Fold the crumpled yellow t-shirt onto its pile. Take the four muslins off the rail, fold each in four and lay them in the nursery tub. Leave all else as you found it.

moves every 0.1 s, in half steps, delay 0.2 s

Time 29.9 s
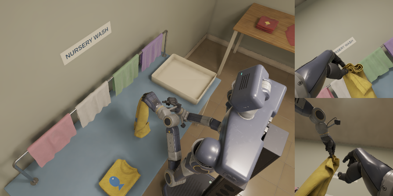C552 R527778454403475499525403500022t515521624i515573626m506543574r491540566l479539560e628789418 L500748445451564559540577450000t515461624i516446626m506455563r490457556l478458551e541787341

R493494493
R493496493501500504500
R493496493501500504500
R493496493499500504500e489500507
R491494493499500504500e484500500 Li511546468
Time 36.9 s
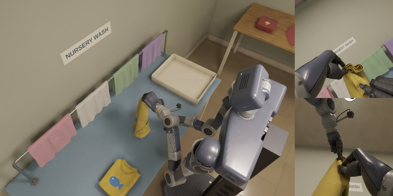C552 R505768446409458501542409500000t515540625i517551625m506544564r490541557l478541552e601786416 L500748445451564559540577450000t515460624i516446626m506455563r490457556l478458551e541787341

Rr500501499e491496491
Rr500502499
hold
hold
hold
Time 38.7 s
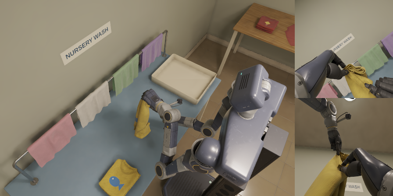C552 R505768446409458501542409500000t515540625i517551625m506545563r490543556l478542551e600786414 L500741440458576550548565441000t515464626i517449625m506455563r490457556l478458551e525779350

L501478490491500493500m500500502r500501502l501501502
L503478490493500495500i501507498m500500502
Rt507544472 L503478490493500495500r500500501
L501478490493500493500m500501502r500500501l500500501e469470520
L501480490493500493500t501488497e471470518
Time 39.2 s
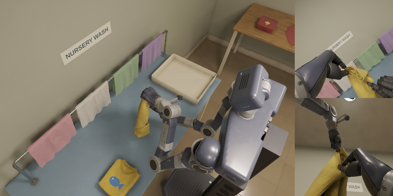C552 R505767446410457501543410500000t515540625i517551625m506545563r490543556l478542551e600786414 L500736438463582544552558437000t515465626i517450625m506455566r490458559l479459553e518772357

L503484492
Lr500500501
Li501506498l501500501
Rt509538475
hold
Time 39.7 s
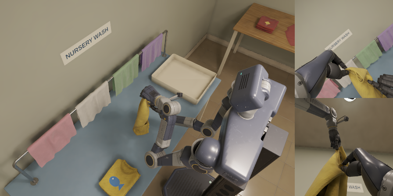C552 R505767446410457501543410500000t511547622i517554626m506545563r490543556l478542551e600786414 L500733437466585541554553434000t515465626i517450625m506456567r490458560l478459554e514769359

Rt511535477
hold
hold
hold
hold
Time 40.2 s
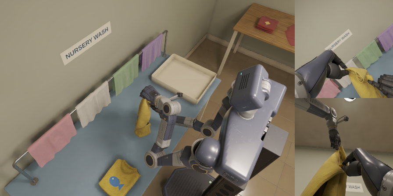C552 R505767446410457501543410500000t510548621i517554626m506545563r490543556l478542551e600786414 L500733437466585541554553434000t515465626i517450625m506456567r490458560l479459555e514769359

hold
Ri510453468
hold
hold
hold
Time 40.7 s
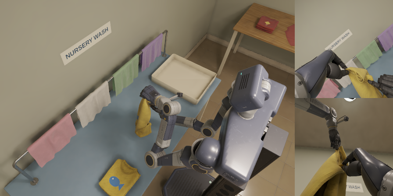C552 R505767446410457501543410500000t510548621i517555626m506545563r490543556l478542551e600786414 L500733437466585541554553434000t515465626i517450625m506456567r490458560l479459555e514769359

hold
hold
hold
hold
hold
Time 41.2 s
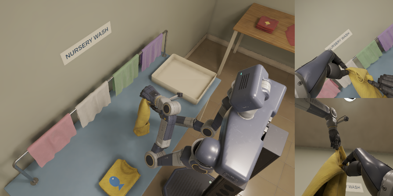C552 R505767446410457501543410500000t510548621i517555626m506545563r490543556l478542551e600786414 L500733437466585541554553434000t515465626i517450625m506456567r490458560l479459555e514769359

hold
hold
hold
hold
hold
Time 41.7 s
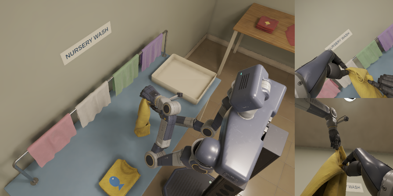C552 R505767446410457501543410500000t510548621i517555626m506545563r490543556l478542551e600786414 L500733437466585541554553434000t515465626i517450625m506456567r490458560l479459555e514769359

hold
hold
hold
hold
hold
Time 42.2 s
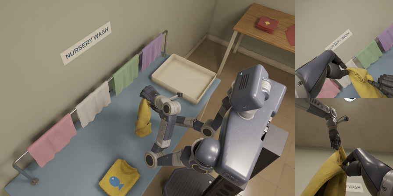C552 R505767446410457501543410500000t510548621i517554626m506545563r490543556l478542551e600786414 L500733437466585541554553434000t515465626i517450625m506456567r490458560l479459555e514769359

Li500503499
Li500499501
hold
Li500499500
Li500499500
Li500499500
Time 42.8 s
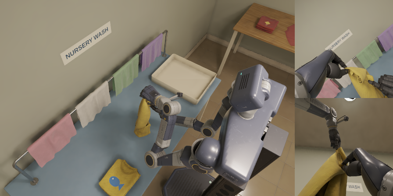C552 R505768446409458501542409500000t510548621i517554626m506545563r490543556l478542551e600786414 L500733437466585541554553435000t515460625i516445626m506456567r490458560l479459555e514769359

Li500499500
Li500499500
Li501499500
Li501499500
Li501499500
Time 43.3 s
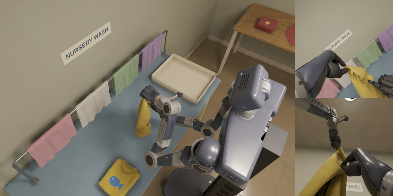C552 R505768446409458501542409500000t510548621i517554626m506545563r490543556l478542551e600786414 L500733437466585541554553434000t516456624i516441627m506456568r490458560l479459555e514768359

Li501499500
Li501499500
Li501499500
hold
L504500501
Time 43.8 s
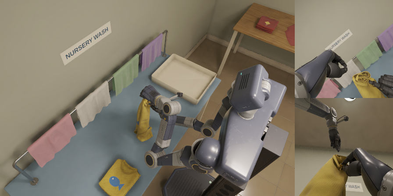C552 R505768446409458501542409500000t510548621i517554626m506545563r490543556l478542551e600786414 L500733437466585541554553434000t516453623i518438627m506456568r490458560l479459555e514768359

Li501499500
hold
Li501499500
Li501499500
hold
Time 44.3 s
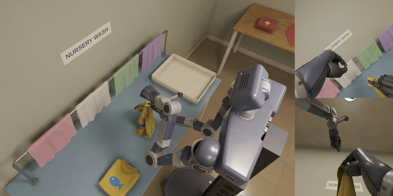C552 R505768446409458501542409500000t510548621i517554626m506545563r490543556l478542551e600786414 L500733437466585541554553434000t516453623i519437627m506456568r490458560l479459555e514768359

hold
Li501500500
hold
hold
hold
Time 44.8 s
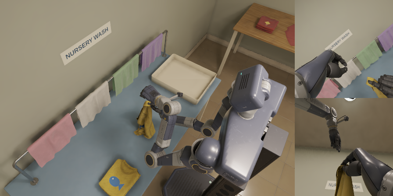C552 R505768446409458501542409500000t510549621i517554626m506545563r490543556l478542551e600786414 L500733437466585541554553434000t516453623i521437627m506456568r490458560l479459555e514768359

hold
hold
hold
hold
Ri510454468
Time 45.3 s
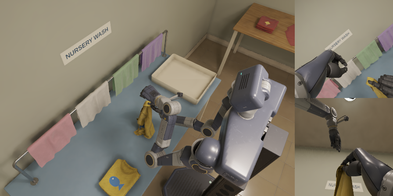C552 R505768446409458501542409500000t509549621i517554626m506545563r490543556l478542551e600786414 L500733437466585541554553434000t516453623i521437627m506456568r490458560l479459555e514768359

hold
hold
hold
hold
hold
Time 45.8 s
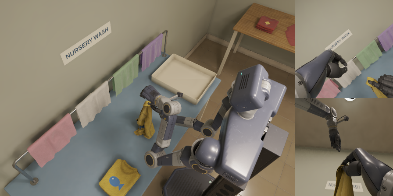C552 R505768446409458501542409500000t509549621i517554626m506545563r490543556l478542551e600786414 L500733437466585541554553434000t516453623i521437627m506456568r490458560l479459555e514768359

hold
hold
hold
hold
hold
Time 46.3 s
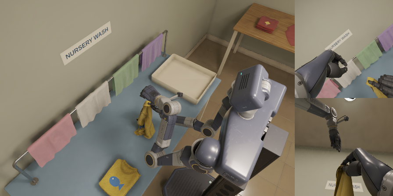C552 R505768446409458501542409500000t509549621i517554626m506545563r490543556l478542551e600786414 L500733437466585541554553434000t516453623i521437627m506456568r490458560l479460555e514768359

hold
hold
hold
hold
hold
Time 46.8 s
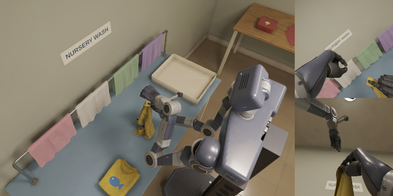C552 R505768446409458501542409500000t509549621i517554626m506545563r490543556l478542551e600786414 L500733437466585541554553434000t516453623i521437627m506456568r490458560l479459555e514768359

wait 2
Ri510454468
hold
Li500504498
Re489496492
Re480492483
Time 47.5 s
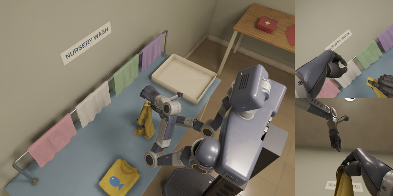C552 R505768446409458501542409500000t509549621i517554626m506545563r490543556l478542551e600786414 L500733437466585541554553434000t516453623i521437627m506456568r490458560l479459555e514768359

Re477488479
Re474488480
Re474486480
Re472486480
Re470484482
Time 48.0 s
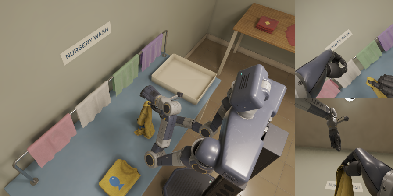C552 R505768446409458501542409500000t509549621i517554626m506545563r490543556l478542551e595783409 L500733437466585541554553434000t516453623i521440625m506456568r490458560l479459555e514768359

Re470482484
Re468480485
R504498503e472482486 L503498496t499510501i497500500m500500506r500503504l500501505
R514486516499504492500e497492479 L499502465505504505500t499522501i495492500
R526472532498508484500e526504469 L491508432511508510500t500526501i496485500m500500505
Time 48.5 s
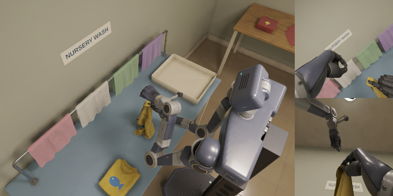C552 R505768446409458501542409500000t509549621i517554626m506545563r490543556l478542551e587778404 L500733437466585541554553434000t516454623i521440625m506456568r490458561l479460555e514769359

R533466537499510480500 L491512416515510510500i497487500r500500502
R533462537499510480500 L493516416517510510500r500499501
R530462534499510482500 L494522426515510510500r500499501
R524462534497512481500 L495526437515510510500i500499500r500499501
R518460529497512479500 L497528447515512510500
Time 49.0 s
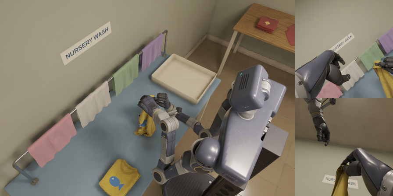C552 R512761455404473508527404498000t509549621i517554626m506545563r490543556l478542551e597780396 L498736418463576554544565438024t515481624i515426625m506457574r490460565l479461560e534785338

R515458522497512479500 L502530454515510510500
R512456514497510481500i510454468 L509532465517510510500
R509454507497510481500 L514536474517510510500
R505454507497510481500e518498486 L515542480517508510500
R503452506495508481500 L515546482517508508500
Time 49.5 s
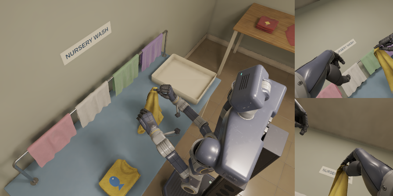C552 R515750462402493518507400499000t509549621i517554626m506545563r490543556l478542551e602779390 L498744406463563568531578445026t515481624i515425625m506457574r490460566l479460560e573789337

R501450504495508481500 L513552482517508508500
R501448504495508481500 L512560484517508508500
R502444502495508481500i510454468 L512566484517510508500e543478526
R502442502495510481500 L512568486517510510500e525486524
R502442502494510483500e483506522 L512572488519508511500
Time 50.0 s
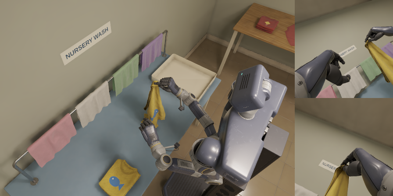C552 R515737464404513525488401504000t508550621i517554626m506545563r490543556l478542551e607781392 L501758402464547580521588457026t515481624i515425625m506457574r490460566l479460560e595781345

R500440502494508483500e442482496 L512578489519508509500
R498436502495508481500e405450469 L510582489517508508500
R498440502495508481500e396432463 L506580489517508508500
R502462500497506490500t514532479i509458470 L503552492
R504486501t512522485i502490491
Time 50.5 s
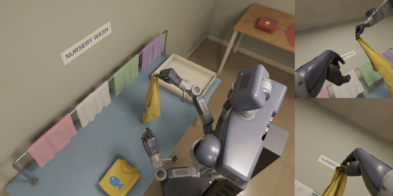C552 R515721465410531532471405511000t505553618i519539620m506546562r490543556l478542551e589773390 L504779399466529590510596473026t515481624i515425625m506457574r490460566l479460560e594781347

R504498501500500500500t508517488i501494495 L506500501500502500500
Rt508517489i502493494
Rt507517489i501493495
L500498500
Rt506514492i501496497
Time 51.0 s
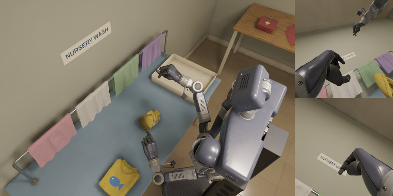C552 R515718465412534533469406512000t513562614i522523610m506547563r490543556l478542551e586771389 L504783398468526591508597476026t515481624i515425625m506457574r490460566l479460560e593782347

Rt506513492i501494495m501498500l500500499 L500498500
Rt504507496i501500501m501500499r499501498l500501498 L500498500
Rt503501499i500508506m500501498
R502500498t502495502i500511508m500502498r500501498l500501498 L502500500
R502500498t501487505i500517509r500501498
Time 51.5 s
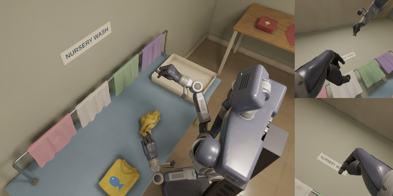C552 R515718465412534533469406512000t512562615i521527614m506549563r490544555l478543550e586771389 L503783398468526591509597476026t515481624i515425625m506457574r490460566l479460560e593782347

Rt500482507i500524512m501499499r500501499l501500500
Rt502482506i505522511m501497500r500499502l501499503
Rm501497502r500498504l501498504
Rt502493502i501507503m500498504r500498505l501498504
Rt501488503i500511504m500498506r500498506l501498505
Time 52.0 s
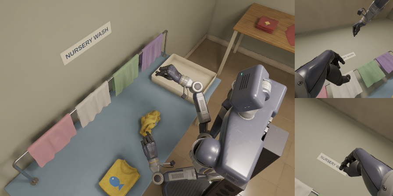C552 R515718465412534533469406512000t510548619i520544623m506547563r490543555l478542550e587771389 L503783399468526591509597476026t515481624i515425625m506457574r490460566l479460560e593782347

Rt500487502i501509503m500500507r500499506l500498505
Rt500488502i500507502m500500507r500499504
Rt502486503i499517503m499500517
Rt502472504i501537502m498515539r500500502l501500502
Rt503464502i504544497m499546548r500500502
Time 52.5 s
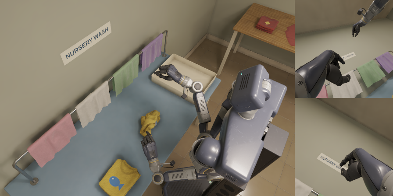C552 R515718465412534533469406512002t510533622i521556627m506545573r490541563l478539557e587771389 L503783399468526591509597476026t515481624i515425625m506457574r490460566l479460560e593782347

Rt502465498i504530496m501558535r500500502
Rt502479497m502544513l500500501
Rt501489497i501509497m502520500r500500501
Rt501496499
hold
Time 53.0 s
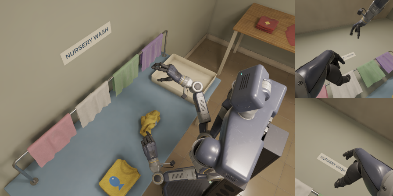C552 R515718465412534533469406512096t514489623i525602626m506603626r490540565l479539559e587771389 L503783399468526591509597476026t515481624i515425625m506457574r490460566l479460560e593782347

Rt501500500i500503499m500501500 Li500499500
Ri499503499 Lt500505501i501494501m500500507
Rt501501500 Lt500515502i503484502m499494526
Lt500524500i505475500m499470544
Lt500524498i506479498m501448541
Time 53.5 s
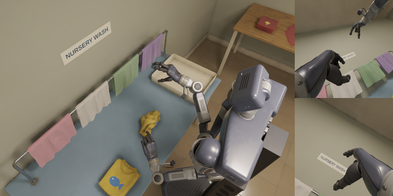C552 R515718465412534533469406512096t515487623i524604625m507606625r490540566l479539559e587771389 L503783399468526591509597476031t515485625i516421626m506457579r490460566l479460560e593782347

Lt500516497i503488497m503449523
Li503495498m500468504
Lm500484499
hold
hold
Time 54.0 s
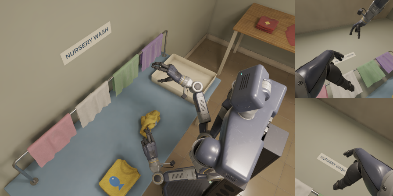C552 R515718465412534533469406512096t515488623i524605625m507606625r490540566l479539559e587771389 L503783399468526591509597476096t515512623i523396625m507399625r490460566l479460560e593782347

hold
Le498500516
Le498498526
R506504503500500498500t500510502i500495501m500496500 L504500501498498500500t500496501i500502500m500505500e501496524
R520526513497498492500t500518502i500488501m500488500 L509512509492494497500t500488502i500509500m500513501e515488520
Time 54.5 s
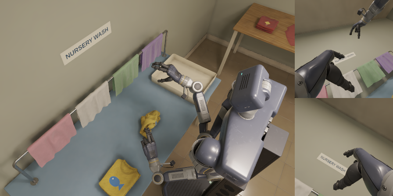C552 R515718465412534533469406512096t515488623i524605625m507606625r490540566l479539559e587771389 L503783398468526591509597476096t515512623i524398626m507394625r490460566l479460560e592782350

R537552523496496487500t500517501m500488500 L516526518485490492500t500486501m500513500
R547562529494496485500t500512500i500494499m500488500 L521530523481488491500t500488500i500505498m500512500
R546564531494496483500t500513500i500493499m500488500e524528530 L521530523481488491500t500490500i500507499m500512500e536470529
R543566528494496483500t500509500i500490499m500488500e524524528 L519532521483488492500t500488500i500511500m500512500e532466543
R539568526494496483500t500507500i500489500m500488500e529524526 L517532521483486492500t500488500i500512500m500512500e530464547
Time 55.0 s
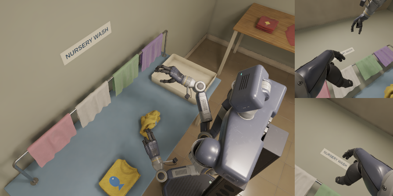C552 R522730470415544529459410514068t515508624i523592626m507591625r490540566l479539559e592777395 L506789403463538585516593466072t515496625i523409625m507410625r490460566l479460560e600776356

R537568523494496483500i500488500m500488500e531522526 L517530523481486491500t500490500i500512500m500510500e531462539
R537568523494496483500t500502500i500495500m500495500e529520524 L517530523481488491500t500492500i500505500m500505500e527460538
R537568521494494483500t500502500i500495500m500496500e527516522 L519530523483488492500t500498500i500505500m500503500e524460534
R538568519494494483500t500503500i500497500 L517530523483488492500t500501500i500501500m500501500e524462528
R536570519497494481500t500501500i500499500m500499500 L517532521483488490500t500497499i500504499m500504499r500500499l500500499e518462533
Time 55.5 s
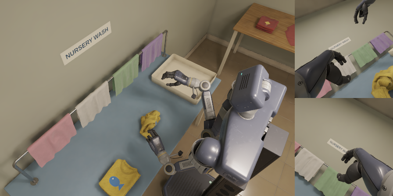C552 R533750477422558523445418517044t515517624i523576625m506575625r490540566l479539559e600783401 L510799408457555572529584453041t515481625i523424625m507425625r490460566l479460560e608766367

R532570519498490484500t500507499i500497499m500496499r500500499l500500499 L515532520487488490500t500498500i500501500m500501500r500501500l500501500e514464532
R532570519498488484500t500502500i500499500m500499500r500499500l501500500 L515530522489490490500t500494499i500503500m500502500r500500499l500500499e511468524
R534572519496490483500t500508499i500495500m500496499r500500499l500500499 L515532524487492490500t499500500i500500501m500499500r500500501l501500500
R532572517496490483500t500498500i500500501m500502500r500500501l500500501 L515532522487492490500t500501500m500499500
R530572514498488484500i500501500 L515532522489490490500i500499500
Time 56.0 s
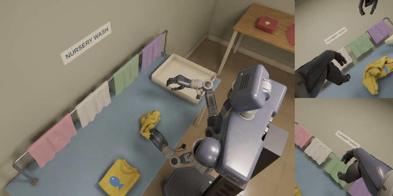C552 R543770483430570515431429514035t515522624i523573625m506572625r490540566l479539559e608787408 L514809415456568558542573446034t515478624i523428625m507428625r490460565l478461559e612756374

R528574514498488484500m500502501 L513532524489490490500e509482509
R528574514498488486500 L513532526487492490500e511492495
R528574514498488486500 L513530524487492490500e511494491
R529576512498490484500 L511530524489490490500e506490501
R527576512498490484500 L511530524489490490500e501494504
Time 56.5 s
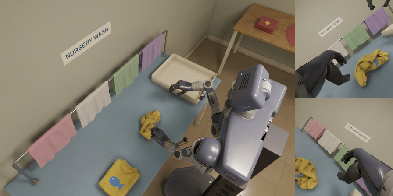C552 R551791488440580506420440507037t515520624i523573625m506573625r490540566l479539560e623790417 L518818422458578546553562442037t515479624i523427625m507427625r490460566l479461559e614752376

R521570509500490486500e557496538 L511530522489492490500e502498498
R513542506499494492500e529496522 L506518513e501500496
R504510499500498498500 L502504502498498498500e500500498
R501498496
hold
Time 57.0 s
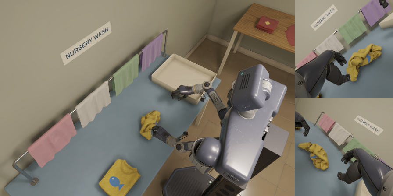C552 R557808491449586500414449501037t515520624i523573625m506573625r490540566l479539560e634789424 L521825427461585537561553441037t515479624i523427625m507427625r490460566l479461559e614752376

hold
hold
L503500496
hold
hold
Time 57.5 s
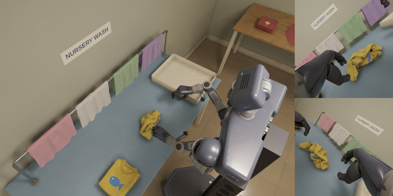C552 R557808491450586501414450501037t515520624i523573625m506573625r490540566l479539560e634789424 L521825427462585536561553441037t515479624i523427625m507427625r490460566l479461559e614752376

hold
L499500496
L495502493498500502500
L488508488493502505500
L476512481489504509500e492526485
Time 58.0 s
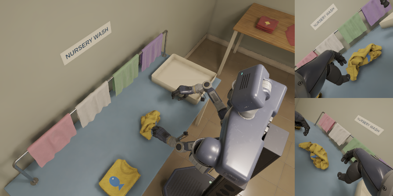C552 R557808491450586501414450501037t515520624i523573625m506573625r490540566l479539560e634789424 L520826427461585536561553441037t515479624i523427625m507427625r490460566l479461559e614752376

L465516473482504514500e487538474
L456518468477506517500e482544471
L445518460477506519500e476550466
L438516439488502512500e471556460
L431508414506494503500e466556451
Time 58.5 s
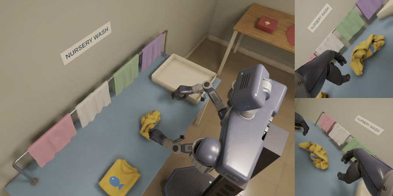C552 R557808491450586501414450501037t515520624i523573625m506573625r490540566l479539560e634789424 L511830420453585524552549431037t515479624i523427625m507427625r490460566l479461559e610763369

R501498496 L425490389529486494500e463554446
L421464382544486490500e459552444
L440458411533500494500e460548436
L462462454514516500500e462540428
L470462484504522503500e455536431
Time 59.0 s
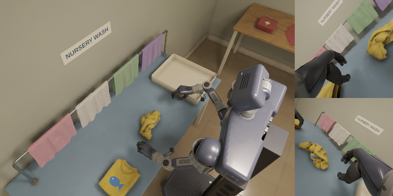C552 R557808491450586501414450501037t515520624i523573625m506573625r490540566l479539560e634789424 L491827394451580536558560445037t515479624i523427625m507427625r490460566l479461559e599778353

L468454498504524503500e448532440
L467446507506524503500e442528450
L467440518506522503500e441524460
L472436524506522503500e441520472
L480436530506520503500e444514482
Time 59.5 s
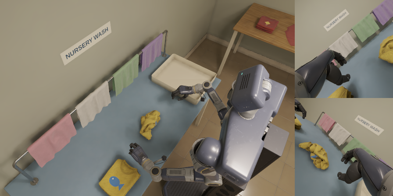C552 R557808491450586501414450501037t515520624i523573625m506573625r490540566l479539560e634789424 L482814393459576551543565438037t515479624i523427625m507427625r490460566l479461559e585786338

L486440530508518501500e449510491
L490446531508514499500e456508496
L492454527506512501500e464508499
L497464522504510501500
L500474514504506501500
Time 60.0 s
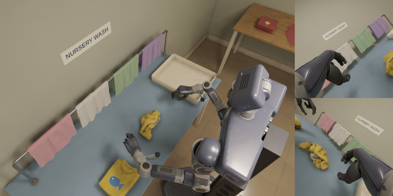C552 R557808491450586501414450501037t515520624i523573625m506573625r490540566l479539560e634789424 L477798402468572562532569435037t515479624i523427625m507427625r490460566l479461559e572789335

L501486506
hold
L500498498
L500498498
hold
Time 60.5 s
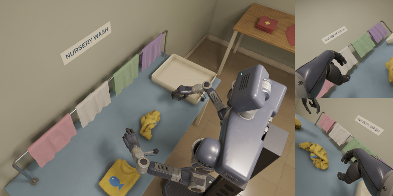C552 R557808490450586501414450501037t515520624i523573625m506573625r490540566l479539560e634789424 L477793405470571564529571436037t515479624i523427625m507427625r490460566l479461559e569789336

R499504492
R490518470500496502500
R483530451499494506500e376498430
R476536442499494508500e361486426
R469542429499492506500e396476435
R469542429499492506500e435476447
